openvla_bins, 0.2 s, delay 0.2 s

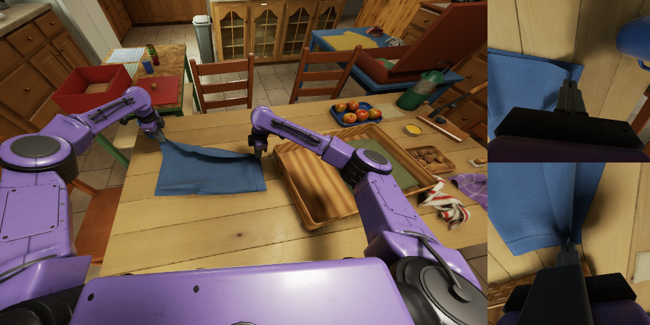R 64 -36 735, 0 57 82, -10 -82 56, 3. L -379 -110 750, 0 53 85, -10 -84 53, 3. Base. Camera 653, 0 -57 -82

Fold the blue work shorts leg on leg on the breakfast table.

128 128 130 128 128 128 6 128 129 131 128 128 128 0 128 128 128
